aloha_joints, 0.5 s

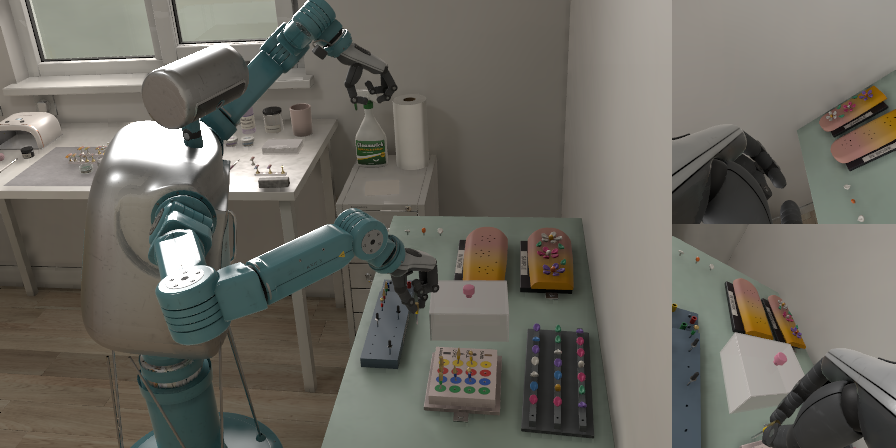R joints -21 96 46 113 98 -55 -1, 524 -369 116, 5 3 -100, 88 46 6, 0, tips 15 37 125, 16 55 126, 7 44 69. L joints 142 25 -78 95 89 -101 70, 520 83 337, 0 0 -100, -100 -1 0, 8, tips 18 -31 106, 18 -63 108, 6 -43 74. Torso joints 151. Base. Camera 342 -1530 879, 4 89 -45, 99 -9 -9
[2.473, 0.439, -1.365, 1.655, 1.561, -1.768, 1.219, 0.08, 0.018, -0.031, 0.106, 0.018, -0.063, 0.108, 0.006, -0.043, 0.074, -0.374, 1.678, 0.797, 1.966, 1.715, -0.954, -0.012, 0.00, 0.015, 0.037, 0.125, 0.016, 0.055, 0.126, 0.007, 0.044, 0.069, 0.151, 0.000, 0.000, 0.000]

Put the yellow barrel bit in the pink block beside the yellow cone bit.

[2.474, 0.439, -1.365, 1.655, 1.561, -1.769, 1.219, 0.08, 0.018, -0.031, 0.106, 0.018, -0.063, 0.108, 0.006, -0.043, 0.074, -0.485, 1.727, 0.761, 1.691, 1.896, -0.861, -0.340, 0.00, 0.016, 0.041, 0.123, 0.017, 0.050, 0.124, 0.007, 0.044, 0.070, 0.150, 0.000, 0.000, 0.000]
